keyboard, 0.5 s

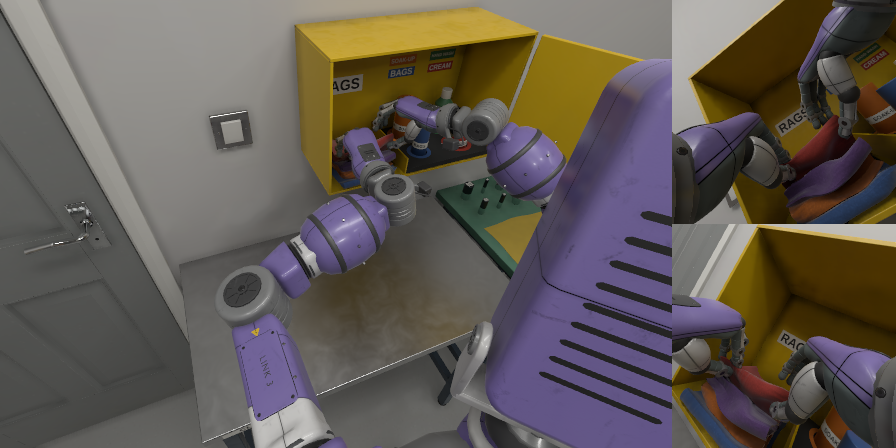R 122 427 723, -50 81 31, -58 -58 57, 35, tips 15 22 124, 21 72 126, 4 72 126, -13 73 122. L 43 440 674, -30 62 73, 23 79 -57, 0, tips 17 -36 125, 21 -50 126, 9 -51 126, -13 -47 122. Base. Camera 824, 1 70 71, 100 -2 0

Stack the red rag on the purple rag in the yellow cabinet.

R> d24 r25 s36 k2 l1
